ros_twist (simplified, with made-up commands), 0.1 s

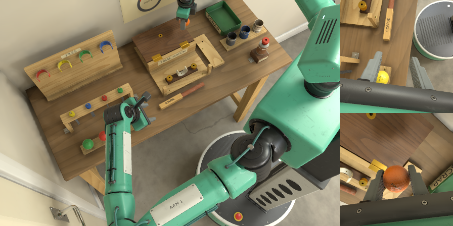R 629 -147 156, -1 0 -100, 43 -90 0, 41. L 462 266 162, -5 -57 -82, -93 33 -18, 50. Base. Camera 101 572 1261, 25 -30 -92, -76 -65 0

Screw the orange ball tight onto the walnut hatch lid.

right_twist: {linear: {x: 0.156, y: 0.147, z: 0.046}, angular: {x: 0.00, y: 0.00, z: 0.00}}
right_gripper: {position: 0.035}
left_twist: {linear: {x: 0.000, y: 0.000, z: 0.000}, angular: {x: 0.00, y: 0.00, z: 0.00}}
left_gripper: {position: 0.050}
cmd_vel: {linear: {x: 0.000, y: 0.000}, angular: {z: 0.00}}
